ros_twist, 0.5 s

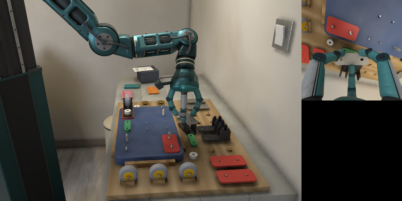R 462 274 932, 0 0 -100, -45 89 0, 44, tips 0 -28 151, 25 14 152, -30 17 153. Base. Camera 826 -433 1323, -53 75 -40, 82 57 -1

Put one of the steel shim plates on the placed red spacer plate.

twist: {linear: {x: -0.007, y: -0.082, z: -0.057}, angular: {x: -0.01, y: -0.01, z: -0.55}}
gripper: {position: 0.029}
thumb: {thumb_x: 0.000, thumb_y: 0.000, thumb_z: 0.000}
index: {index_x: 0.000, index_y: 0.000, index_z: 0.000}
middle: {middle_x: 0.000, middle_y: 0.000, middle_z: 0.000}
cmd_vel: {linear: {x: 0.000, y: 0.000}, angular: {z: 0.000}}
